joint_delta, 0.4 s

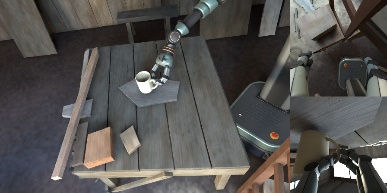R joints -5 36 74 86 -26 -144, 559 -451 779, 82 19 -54, -19 98 6, 2, tips 0 -11 145, 12 11 146, -12 6 146. L joints -14 0 128 0 -99 90, 381 237 836, 24 0 -97, 0 -100 0, 126, tips 0 75 145, 12 -74 147, -12 -74 147. Torso joints 735. Camera 991 73 1599, -32 -50 -81, -69 70 -16

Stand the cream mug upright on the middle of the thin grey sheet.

R515474457539512408498t500520489i500482492m500486493
